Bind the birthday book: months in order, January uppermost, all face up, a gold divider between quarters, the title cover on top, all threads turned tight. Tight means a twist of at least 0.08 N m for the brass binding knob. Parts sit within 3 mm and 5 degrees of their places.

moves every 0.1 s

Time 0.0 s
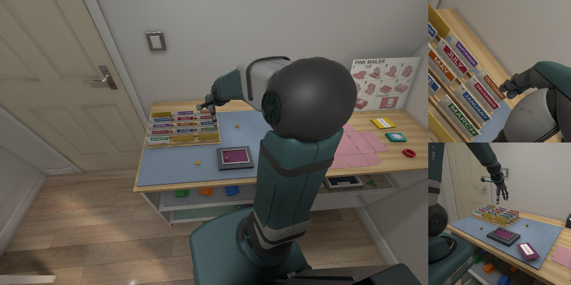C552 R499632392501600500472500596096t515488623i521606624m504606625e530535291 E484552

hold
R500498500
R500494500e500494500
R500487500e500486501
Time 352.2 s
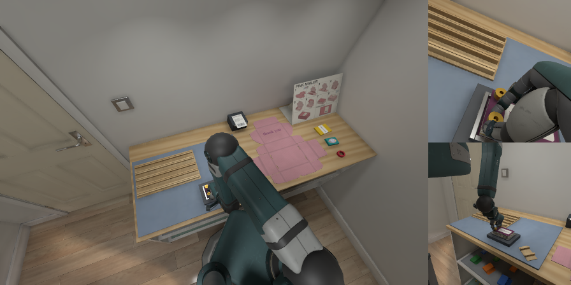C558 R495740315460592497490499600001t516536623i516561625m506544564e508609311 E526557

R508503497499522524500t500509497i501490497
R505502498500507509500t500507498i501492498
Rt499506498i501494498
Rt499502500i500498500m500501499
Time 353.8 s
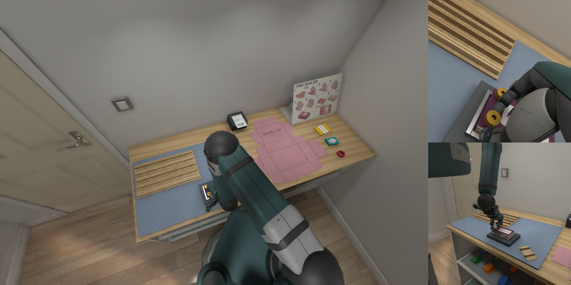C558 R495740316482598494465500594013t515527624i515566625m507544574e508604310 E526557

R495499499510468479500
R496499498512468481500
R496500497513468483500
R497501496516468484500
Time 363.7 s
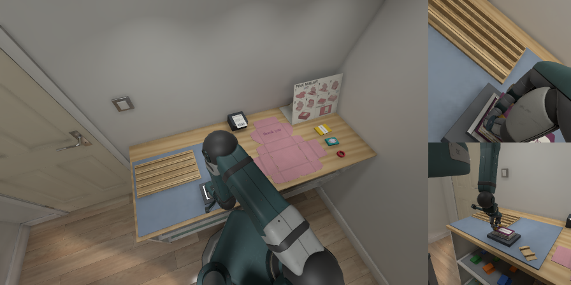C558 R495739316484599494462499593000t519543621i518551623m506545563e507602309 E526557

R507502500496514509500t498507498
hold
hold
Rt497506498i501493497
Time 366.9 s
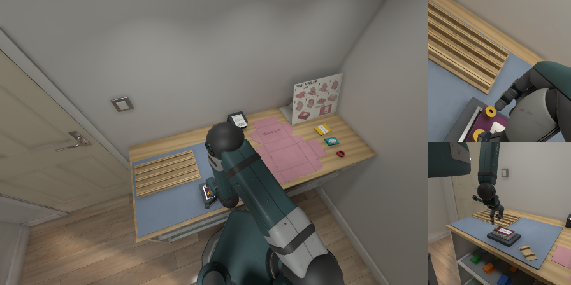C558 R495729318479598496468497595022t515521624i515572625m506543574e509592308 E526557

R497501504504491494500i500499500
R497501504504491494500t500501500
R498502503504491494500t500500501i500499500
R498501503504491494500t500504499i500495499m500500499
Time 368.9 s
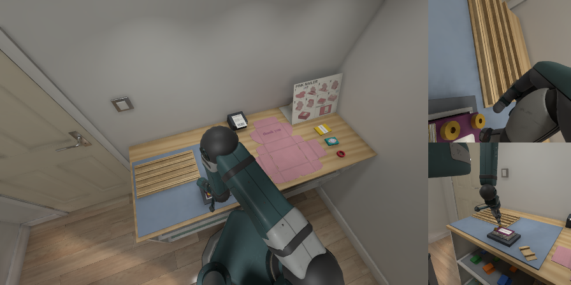C558 R492733326516595527414500551014t515526624i516568625m506543574e506593306 E526557

R499515501
R500516500
R500514500
R500508500
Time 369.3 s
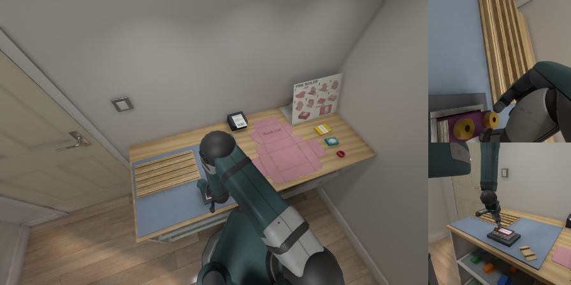C558 R492739326516595528414500550015t515526624i516568625m506543574e505600307 E526557

hold
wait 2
R501500500t500504501i500497501
hold
Rt500504500i500496500
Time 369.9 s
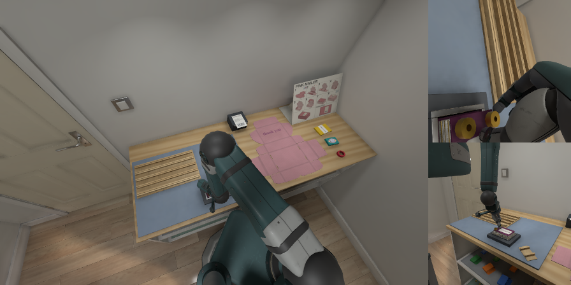C558 R492739326516595528414500550012t515528625i516566626m507543574e505600307 E526557

Rt500505500i500494500
Rt500506500i500494500
Ri499500500
Rt500505500
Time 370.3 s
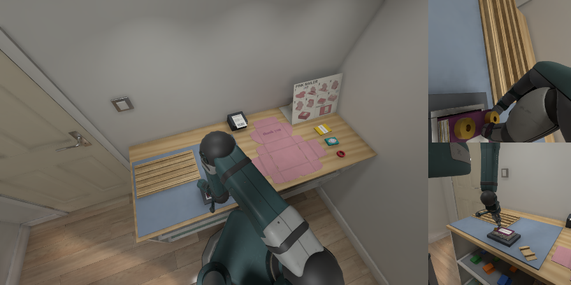C558 R492739326516595528414500550004t515534625i515562626m506543574e505600307 E526557

Rt500506499
Rt500505498i501493498
Rt501511496i502485496m500500497
Rt502517493i504479493
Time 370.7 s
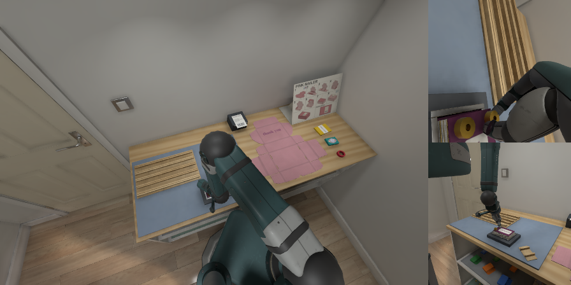C558 R492739326516595528414500550000t515537624i516560625m507544573e505600307 E526557

Rt502517494i503481494m500500497
Rm500500497
R501500499496506502500m500500497
R501500500492512505500m500500497
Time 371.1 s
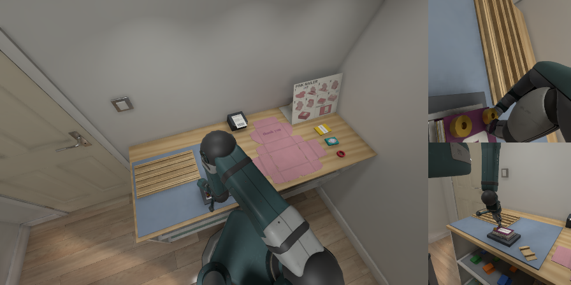C558 R491739327515596523417500556000t512540623i516557625m507544569e505600307 E526557

R501500500491514506500i503483493m500500497
R501500499491515507500m500500497
R502501499492515507500m500500497
R502501499492515507500
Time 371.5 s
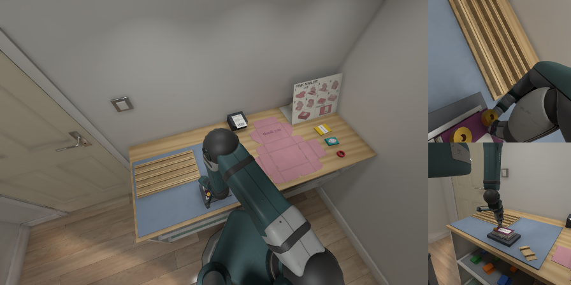C558 R492739327508599508431499572000t510540623i516558625m507544566e507599308 E526557

R502501499493515507500t508514494i503483493m500500497
R502501499494515508500
R501502498494515508500
R501503498494513507500t505509497m500501498
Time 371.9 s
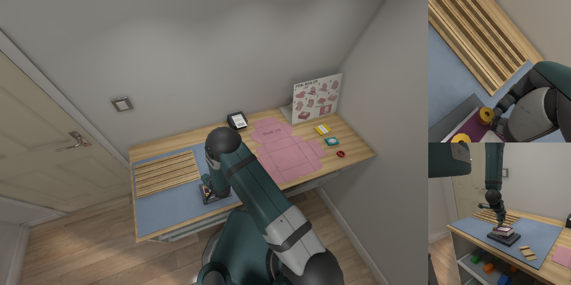C558 R492739327497600498449500586000t512546620i516555624m507544564e509599309 E526557

R502502497496508505500t505508498
R501502496499503502500
hold
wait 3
Rt504500500i502491497m500500502
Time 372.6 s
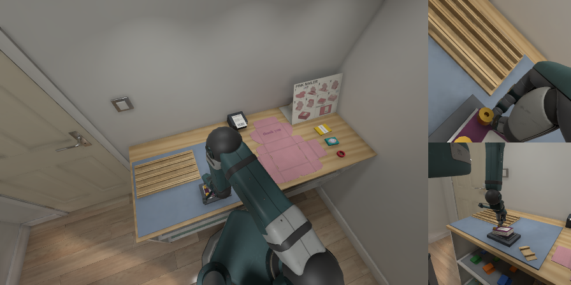C558 R492739327493600497453499588000t512547621i516556624m507545562e509599310 E526557

Rt504488503i500502500m500499507
Rt503480504i499510501
Rt504478504i499511501m499499509
Rt503482502i499511500
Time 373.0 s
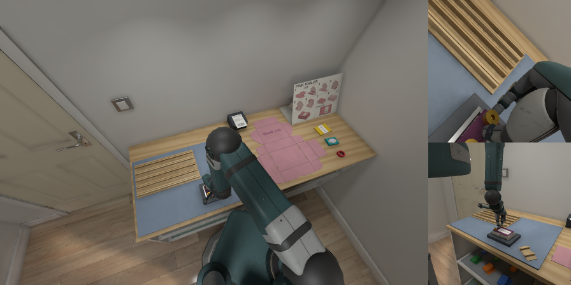C558 R492740327494600497453500588011t515529624i516565626m506544571e509599310 E526557

Rt501491501i499505500m500500505
Ri499501500m500500502
Rt500499500
R501500500t500502500i500499500
Rt500503500
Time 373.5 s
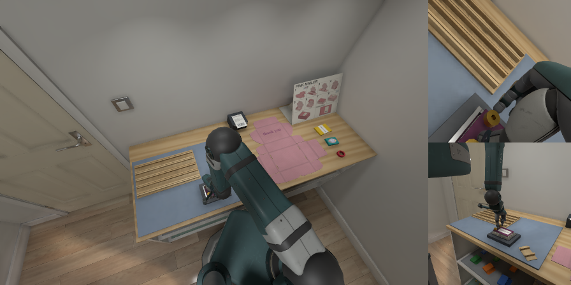C558 R492740327494600497453500588018t516523625i515568626m506543574e509599310 E526557

R500496500t499503500
R500492500i500501500
R500487500
R500483501t500495500i500506500
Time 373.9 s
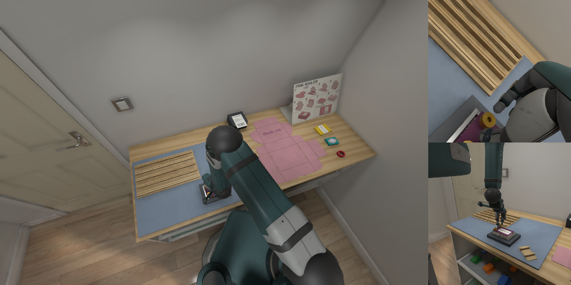C558 R492736327494600497453500588015t515526625i515568625m506544574e509596309 E526557

R500478503t500493500i500507500
R503475506500501500500t500495500i500504500
R514477509500503499500t500487500i500512500
R527479512500505498500t500496500i500504500
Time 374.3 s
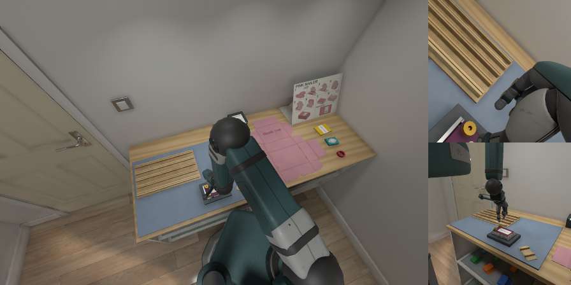C558 R495726329494600497455500589026t515519625i515575626m506543574e513586308 E526557

R537484512501506498500t500485500i500514500
R542488511501507497500t500497500i500502500
R544490512501508497500t500486500i500513500
R544490512501508497500t500495500i500504500
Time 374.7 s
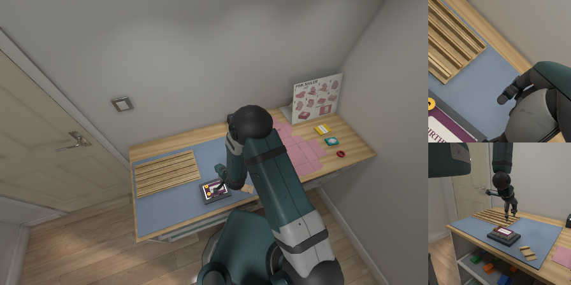C558 R512720335498600499465500594041t515508625i515585626m506543574e526579311 E526557

R542491511501507497500t500484499i500516499
R538492510501507497500t501492499i500508499
R530493508501505498500t501486498i501514498
R521496505500503498500i500508498
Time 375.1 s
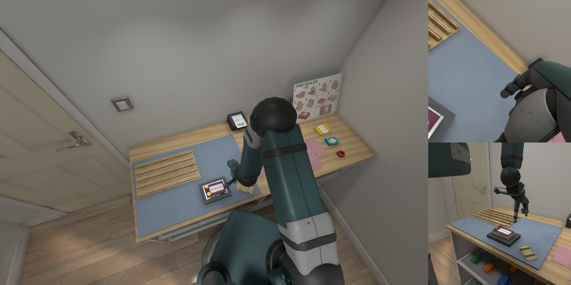C558 R527717339501600501474500597062t515495624i515599625m506543574e537576313 E526557

R512498503500502499500
hold
Ri500501500
hold
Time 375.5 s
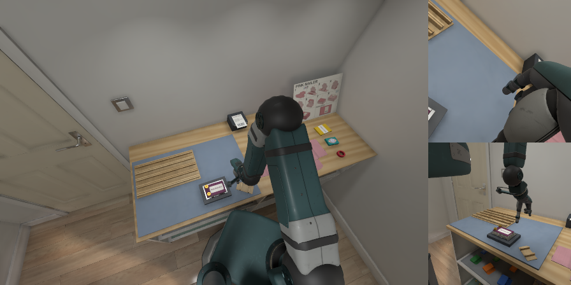C558 R530716339502600500476500597072t515488623i515606623m506543574e539575313 E526557

hold
hold
hold
hold
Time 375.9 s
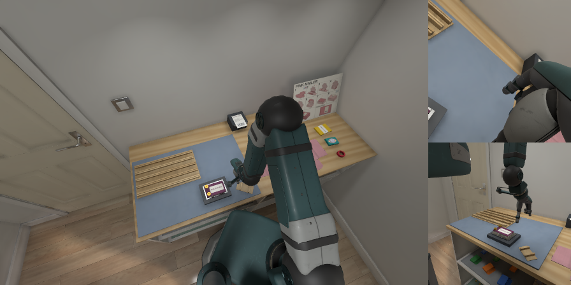C558 R530716340502600501476500597072t515488623i515606624m506543574e539575313 E526557

hold
hold
hold
hold
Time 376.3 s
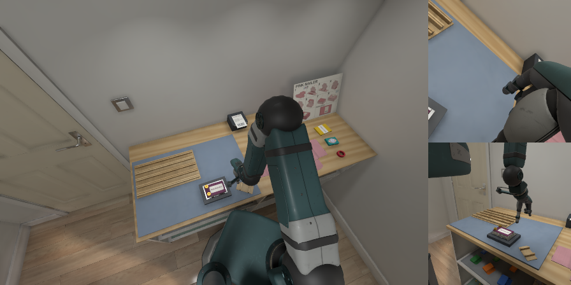C558 R530716340502600501476500597072t515488623i515606624m506543574e539575313 E526557

done
